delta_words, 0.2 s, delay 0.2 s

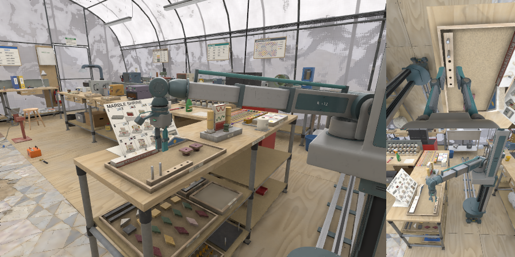R -123 285 762, 0 100 1, -76 0 65, 24. Base. Camera 1294, 0 27 96, 100 0 0

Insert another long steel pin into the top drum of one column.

R left 7 down 24 near 15 tipaway 0
